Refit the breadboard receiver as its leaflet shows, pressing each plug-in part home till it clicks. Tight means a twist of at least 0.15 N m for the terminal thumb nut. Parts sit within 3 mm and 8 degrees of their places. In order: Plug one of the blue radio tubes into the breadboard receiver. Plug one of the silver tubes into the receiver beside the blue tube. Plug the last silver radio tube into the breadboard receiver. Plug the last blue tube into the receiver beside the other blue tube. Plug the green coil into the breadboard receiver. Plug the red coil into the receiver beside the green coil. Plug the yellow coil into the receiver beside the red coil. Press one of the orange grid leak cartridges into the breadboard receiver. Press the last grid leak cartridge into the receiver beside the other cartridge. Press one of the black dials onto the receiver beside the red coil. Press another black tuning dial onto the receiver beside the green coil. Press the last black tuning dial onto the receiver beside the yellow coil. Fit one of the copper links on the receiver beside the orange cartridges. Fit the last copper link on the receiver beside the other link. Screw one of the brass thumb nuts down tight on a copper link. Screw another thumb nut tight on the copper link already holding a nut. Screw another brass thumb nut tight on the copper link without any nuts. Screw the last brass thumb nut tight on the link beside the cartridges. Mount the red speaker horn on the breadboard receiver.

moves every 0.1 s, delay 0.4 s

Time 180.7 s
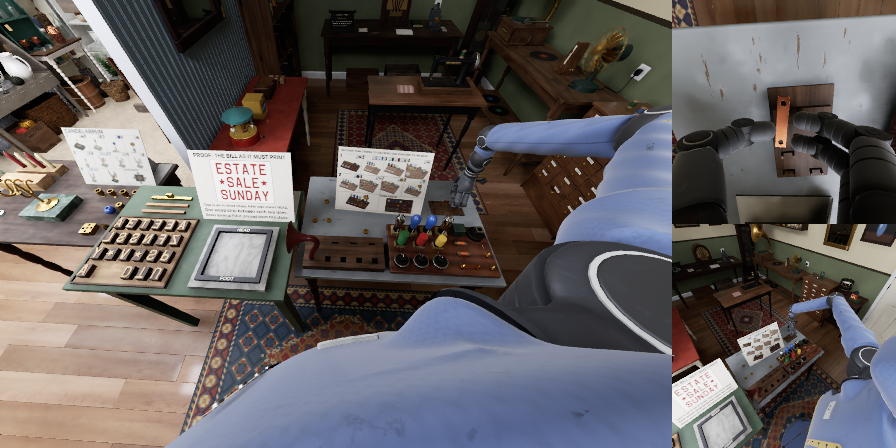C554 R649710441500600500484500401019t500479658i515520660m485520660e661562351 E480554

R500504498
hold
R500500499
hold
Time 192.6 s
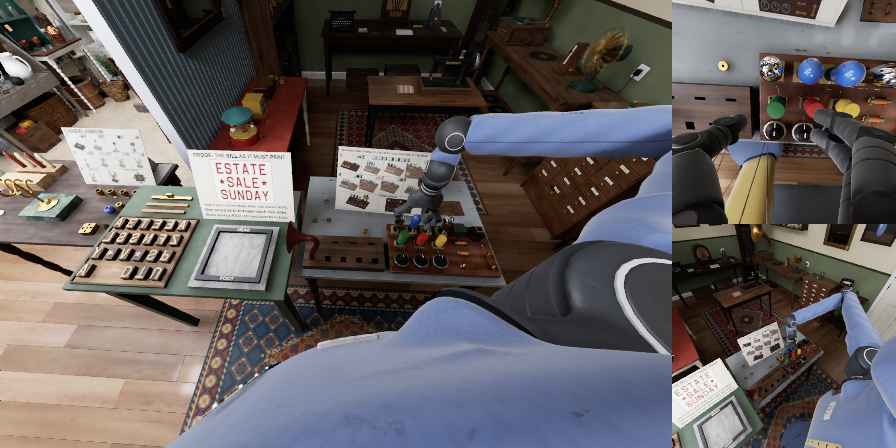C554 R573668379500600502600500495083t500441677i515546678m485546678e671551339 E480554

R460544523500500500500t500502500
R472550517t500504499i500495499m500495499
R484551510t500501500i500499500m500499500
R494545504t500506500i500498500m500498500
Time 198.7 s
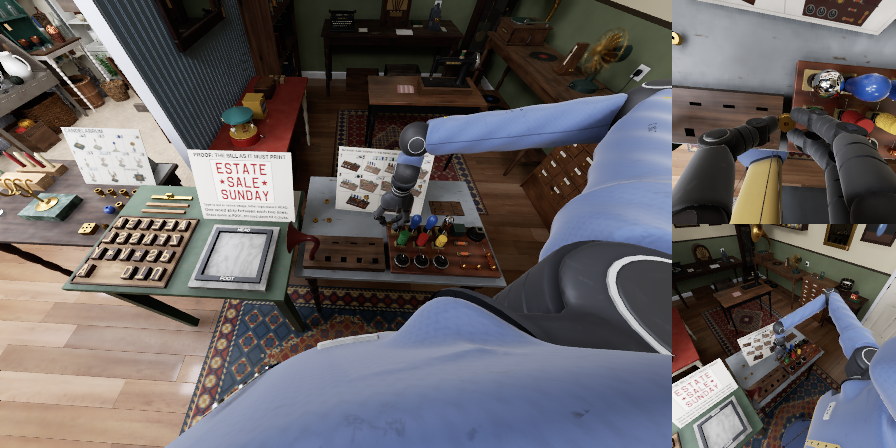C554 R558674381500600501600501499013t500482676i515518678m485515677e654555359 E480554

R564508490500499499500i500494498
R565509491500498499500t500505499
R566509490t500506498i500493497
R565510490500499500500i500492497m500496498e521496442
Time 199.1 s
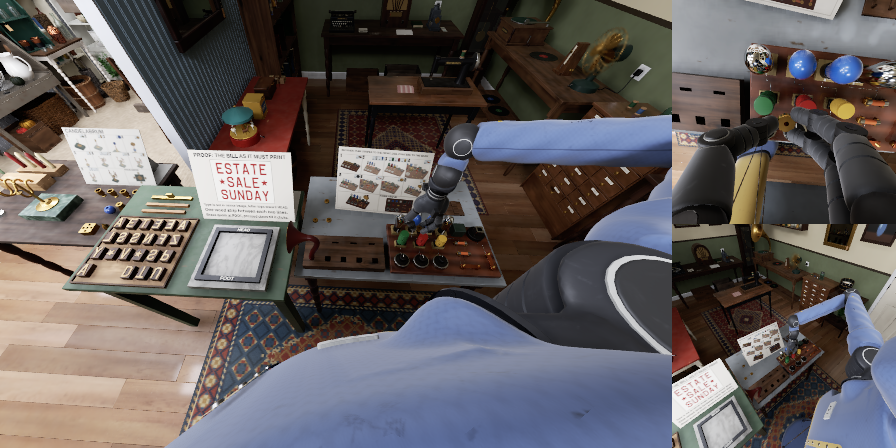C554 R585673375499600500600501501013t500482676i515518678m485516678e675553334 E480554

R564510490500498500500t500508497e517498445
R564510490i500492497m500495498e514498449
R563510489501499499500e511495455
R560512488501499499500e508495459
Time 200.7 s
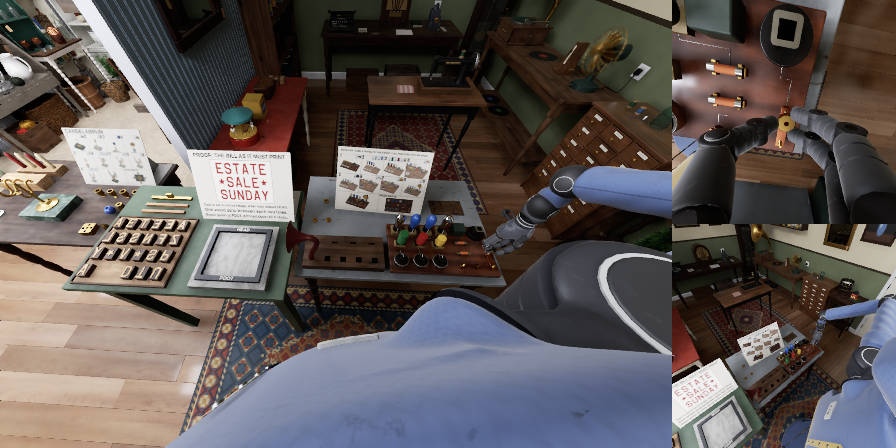C554 R660694364500600499600500506013t500482676i515517678m485515677e694548281 E480554

hold
R499500499
hold
R499500499
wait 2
R499501499
R500503499
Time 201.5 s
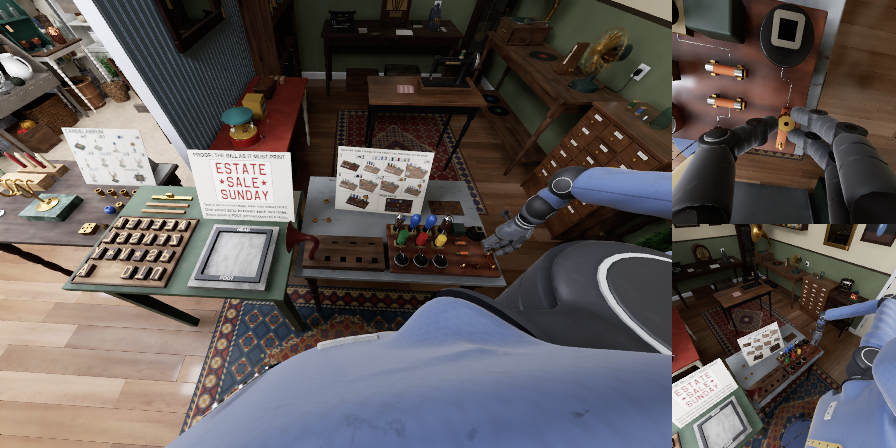C554 R660695365500600500600500506013t500481676i515518678m485516677e694548282 E480554

R500505499
R500506499
R499506499
R499505499
R499505499
R499505499
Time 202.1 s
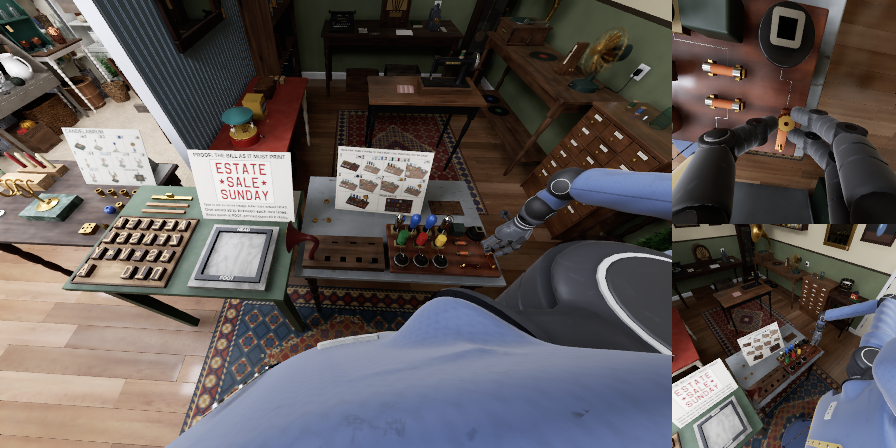C554 R660696365500600500600500506013t500481676i515518678m485516677e694548282 E480554

R499505499
R499506499
R499505499t500506498m500496499
R499499499t500506498
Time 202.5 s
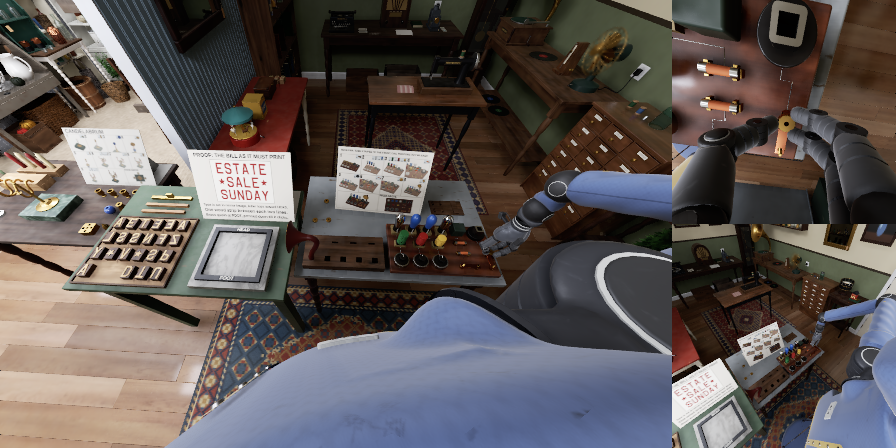C554 R660699365500600499600500506013t500481676i515518678m485516677e694548284 E480554

hold
hold
hold
hold
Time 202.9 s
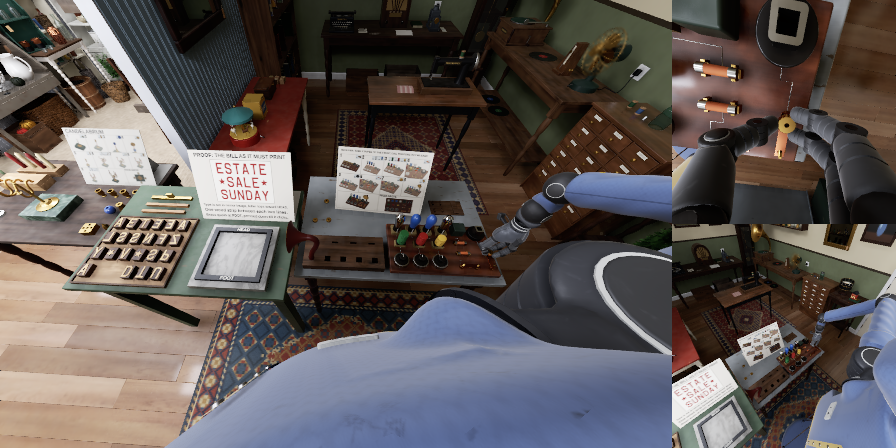C554 R660700365500600500600500506012t500482676i515517678m485516677e694548286 E480554

R499499500500520500500t500504499i500495499m500497499
R500499500500541500500e500503498
R500500500500549500500
R500500500500549500500t500505498e500504499
R500499500500549499500i500495498m500496498
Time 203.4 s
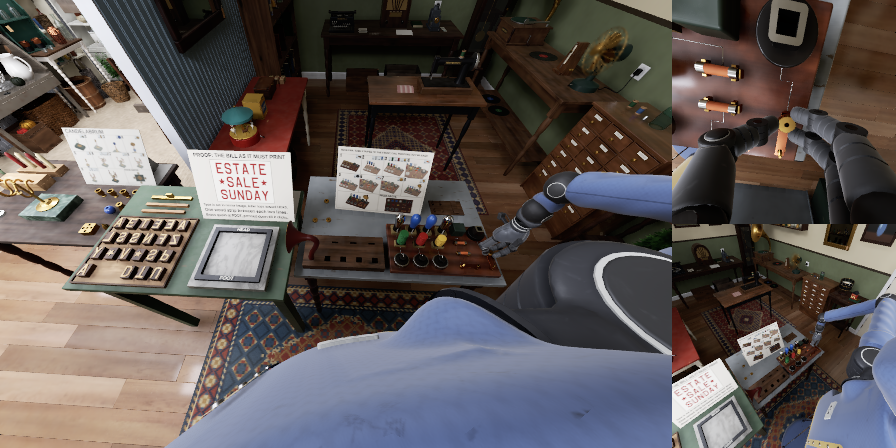C554 R660700365500600500600500506013t500482676i515517678m485516678e694548285 E480554

R501499500500550499500e500505498
R501500499500550500500
R501499499500550500500m500496499e501504495
R501499498500550500500
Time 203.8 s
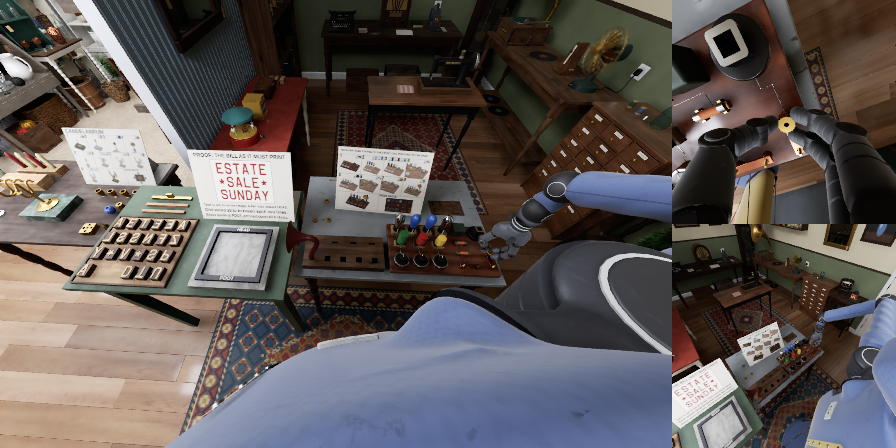C554 R660700365500600499583500445013t500482676i515517678m485517678e694549284 E480554

R501500498500550500500e500506497
R501499498500549499500
R500499498500546499500e500505498
R500500498500529500500
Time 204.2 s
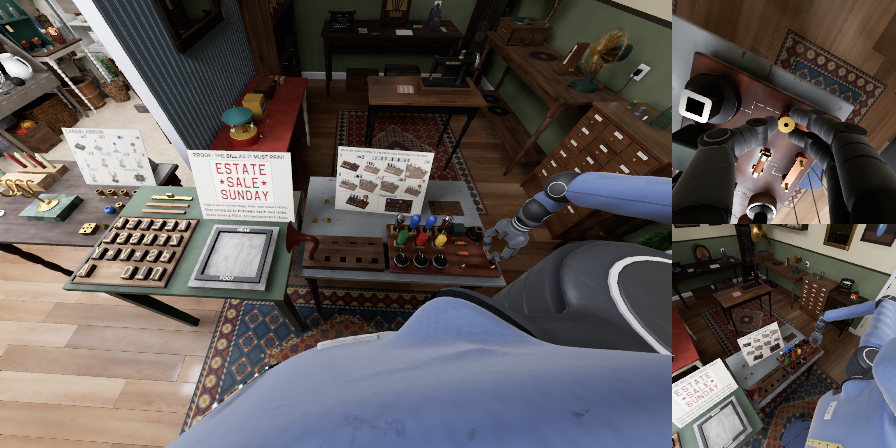C554 R661700366499600499525500403013t500482676i515517678m485516677e694551283 E480554

R500499499500511500500
Rt500505498i500498499m500498499
Rt500506498i500497499m500497499
R499500498500503500500
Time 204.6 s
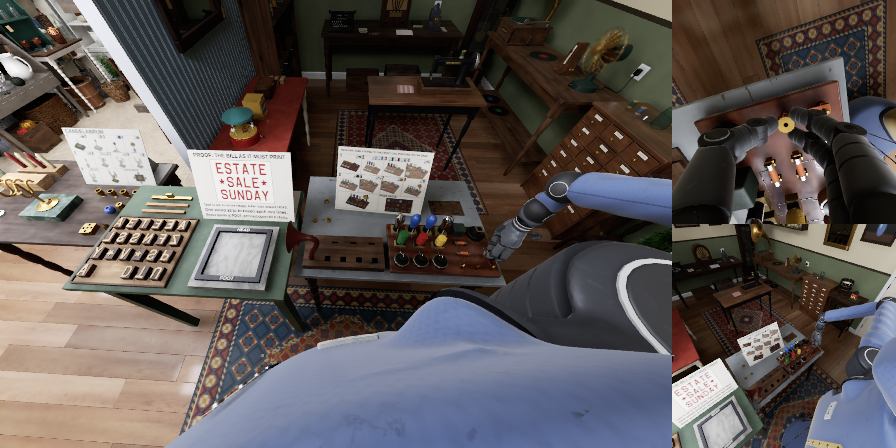C554 R661700365500600500455500411013t500481676i515516678m485516678e694553281 E480554

R500500498500520500500
R500499498500538500500e500506497
R500499498500547500500
R500500498500549500500e500508496
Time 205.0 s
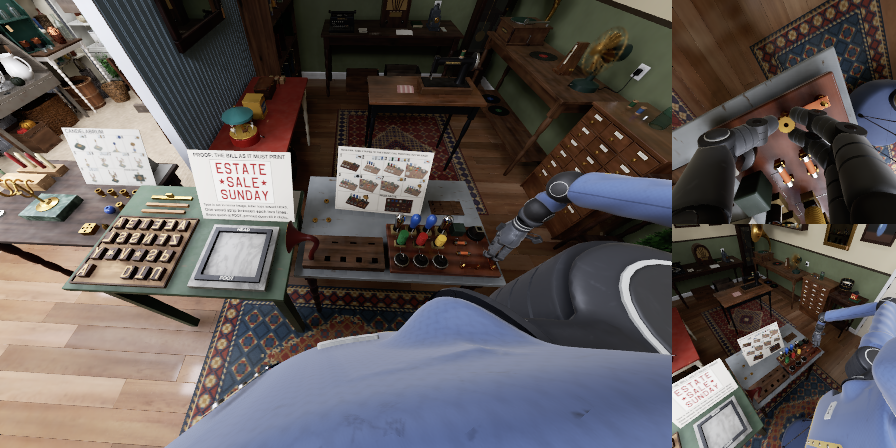C554 R661699365500600500446500416013t500481676i515517678m485517678e694553281 E480554

R499500498500549500500
R499499498500549500500e500505497
R499499498500548500500e500506496
R498500498500548500500
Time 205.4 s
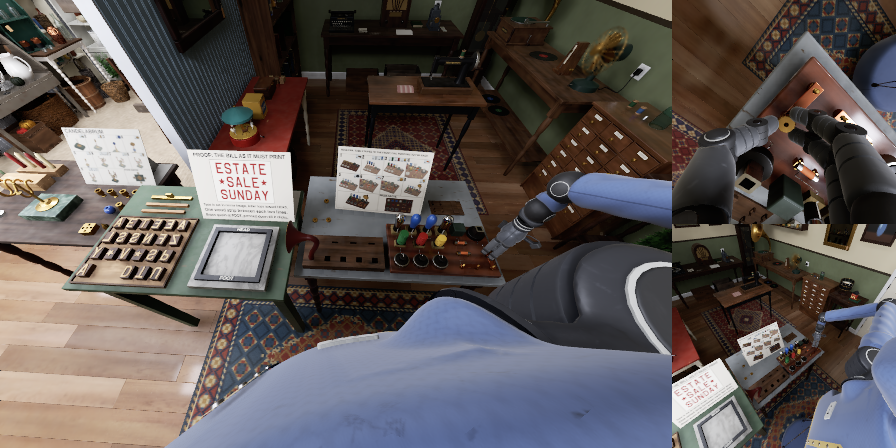C554 R661699365500600500414500448013t500482676i515517678m485517678e694554280 E480554

R498500499500548499500e500506498
R498499499500549499500
R497499499500549500500e500508496
R497500499500549500500e500508496
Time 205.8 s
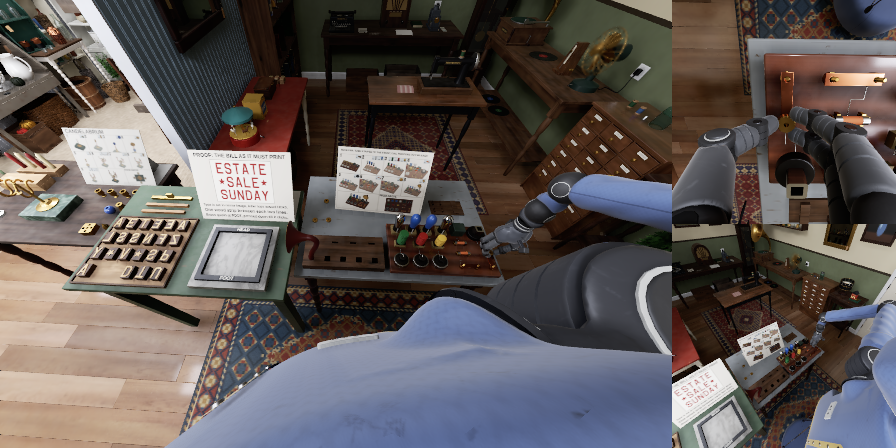C554 R662700365499600500402499518013t500482676i515517678m485517678e694557277 E480554

R497500499500549500500e500509495
R497500499500549500500
R497499500500549500500e499509499
R497499500500549500500
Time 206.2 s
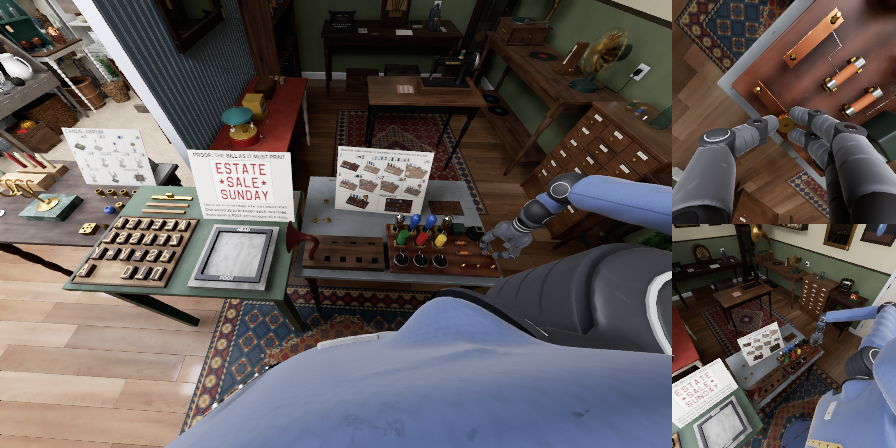C554 R661699365500600500438500578013t500481676i515516678m485516678e694560276 E480554

R497500500500548500500e499509498
R497500501500548500500
R497500501500549500500e499510498
R497500501500543500500
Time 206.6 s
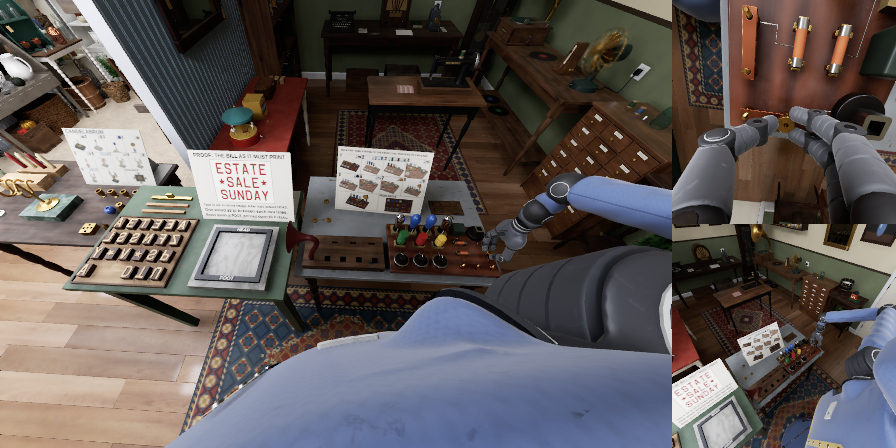C554 R661700364501600500505500600013t500481676i515516678m485516678e694563275 E480554

R498499501500525500500
Rm500494498
hold
hold
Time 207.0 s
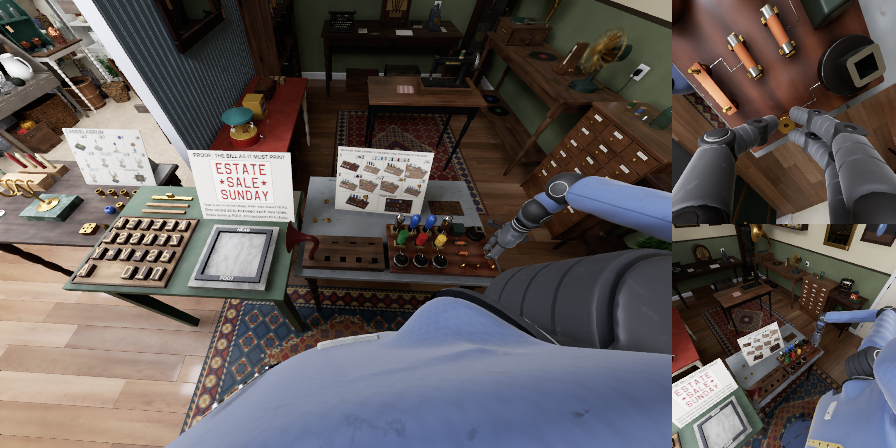C554 R660700365500600499569500572013t500482676i515516678m485517678e694567274 E480554

R498499500501500500500t500503499i500498500m500496499
R498499500501497500500t500501500i500499500m500499500
R499499500500480500500t500499500i500501500m500501500e500499502
R500499499500461500500t500497500i500502500m500502500
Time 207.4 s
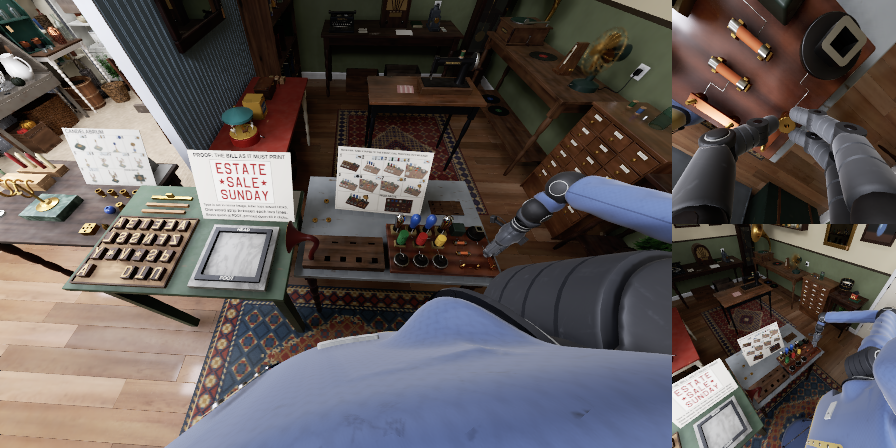C554 R660700365500600499584500555013t500482676i515516678m485518678e694568273 E480554

R500499499500452500500t500496500i500504500m500504500e501493502
R501499499500451500500
R501500499500452500500e501491503
R502500498500452500500
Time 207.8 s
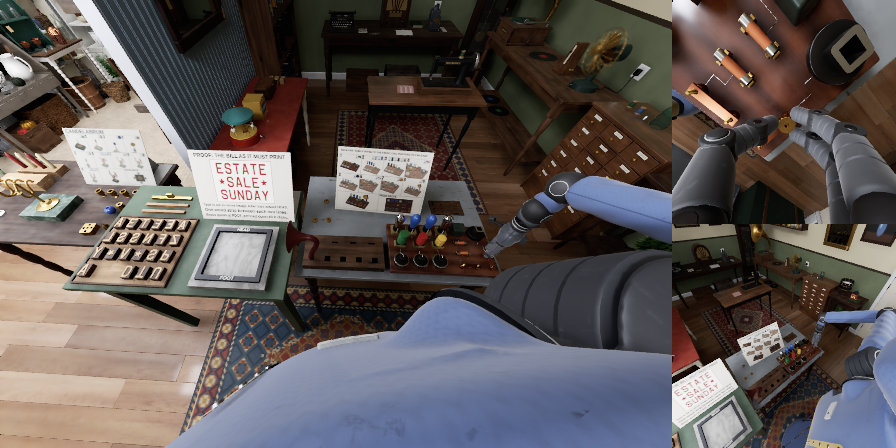C554 R660699365500600500572500569015t500481677i515518678m485519679e694567273 E480554

R501500499500452501500e501493501
R501500498500451500500t500499500
R501499499501452500500e500494503
R501499500500452500500
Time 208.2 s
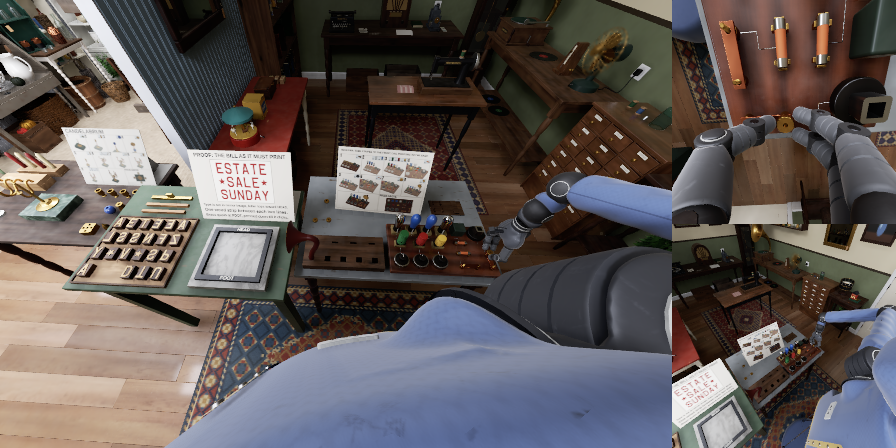C554 R661699364501600500510500600022t500478677i515521678m485522679e694564274 E480554

R501500500500452500500i500501500e500495504
R500500500500451500500
R500500499500450500500e500493505
R499500500500450500500
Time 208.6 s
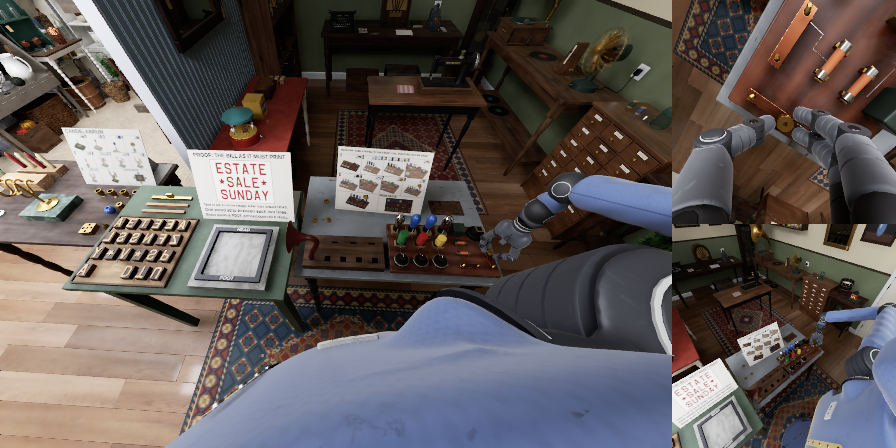C554 R661699364500600500442500582023t500477677i515521678m485522679e695560275 E480554

R499500501501450500500e500494504
R499500501500450500500
R499500500500450500500e499496507
R498500500500449500500
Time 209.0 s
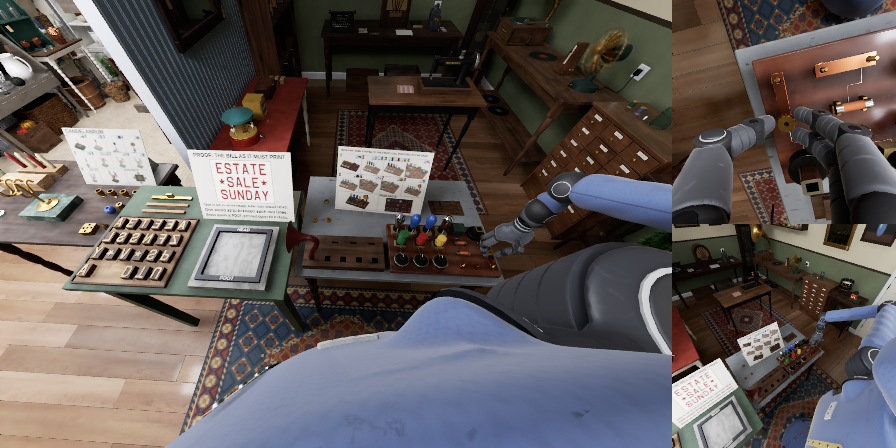C554 R662699365500600500402500522023t500477677i515522678m485522679e695557277 E480554

R498500500500450500500e500495504
R498500500500449500500
R498499500500450500500e500496503
R498500499500450500500
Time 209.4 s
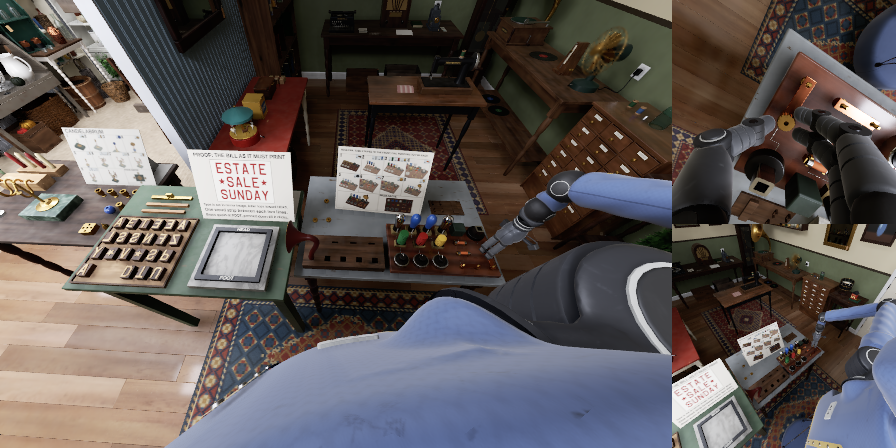C554 R661699365500600500413500451023t500477677i515522679m485522679e694555280 E480554

R498500499500450500500e500497502
R498500499500450500500
R499499499500449501500
R499500498500449501500e499496504
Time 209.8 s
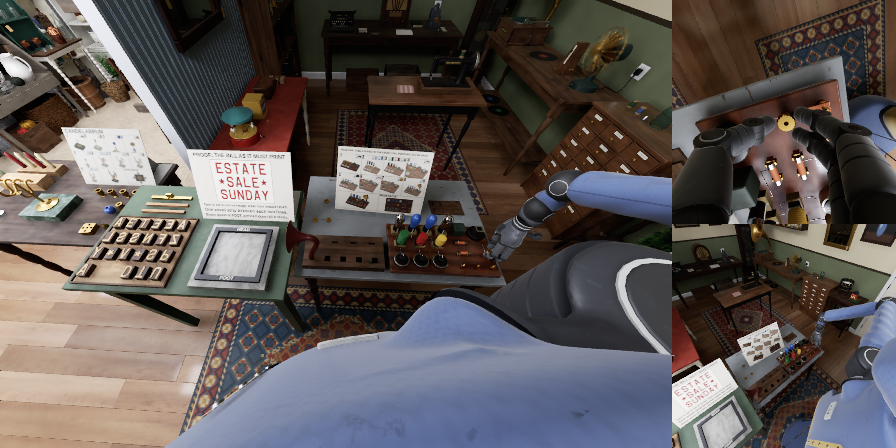C554 R661699366500600500469499405023t500477677i515522679m485522679e694552282 E480554

R499500498501450500500
R498500497501451500500e499499501
R499500497500451500500
R499500498500451500500
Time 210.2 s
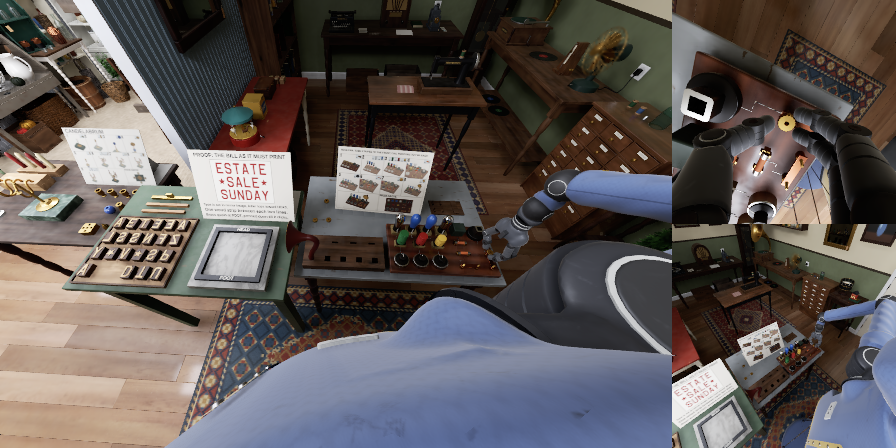C554 R660699366500600499543499409023t500477677i515522679m485522679e694550284 E480554

R499500497500451500500e501496502
R499500497500453500500
R500499498500469500500
R500500498500487500500
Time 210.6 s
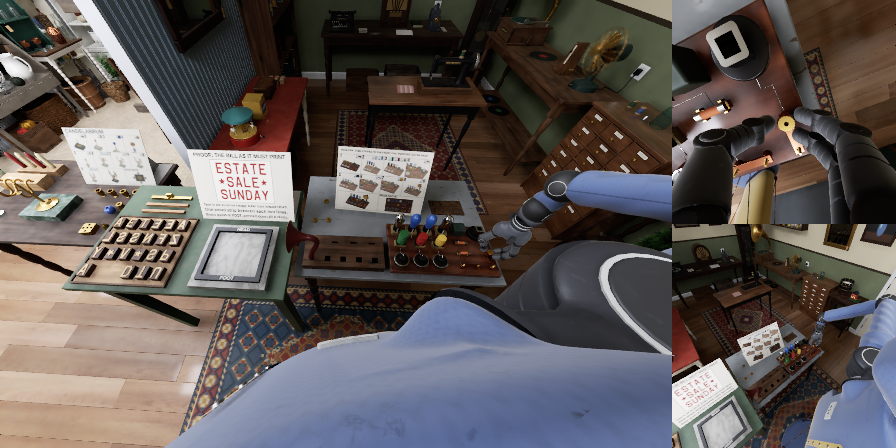C554 R660699365500600499592500460023t500477677i515522678m485522679e694549284 E480554

hold
hold
R499500499500502500500t500502500i500496500m500496500
R499501499500506500500t500505500i500494500m500494500
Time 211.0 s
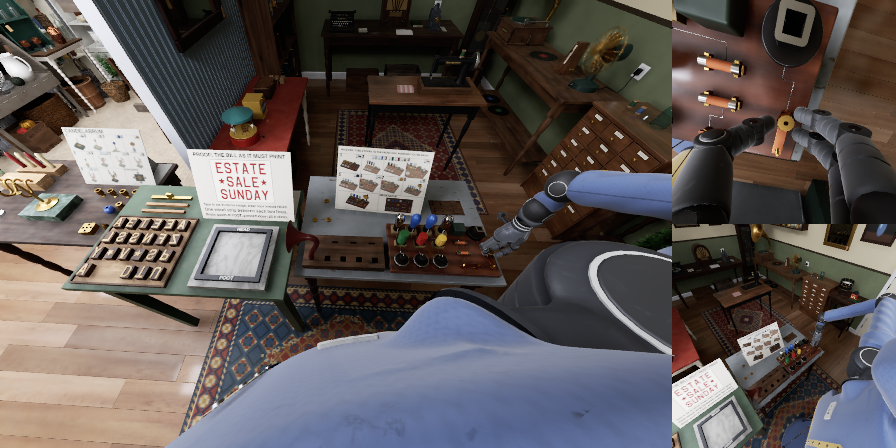C554 R660699365501600499599500514023t500477677i515522678m485522679e694547285 E480554

R499501500500522500500
R499500501500539500500t500505500i500494499m500494499
R499500501500548500500t500499500i500499499m500494499
R500500500501550500500t500503499i500498499m500496499
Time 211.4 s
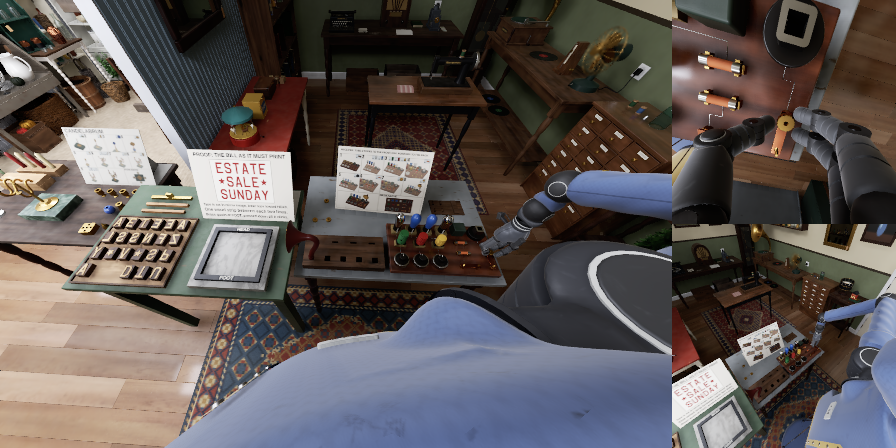C554 R660699365500600499599500513021t500478677i515521679m485521679e694547285 E480554

R500500500501550499500t500505498i500496499m500494498
R499500500500550500500t500508497i500495498
R499500500500550500500m500494497
R500500500500550500500i500494498m500493497
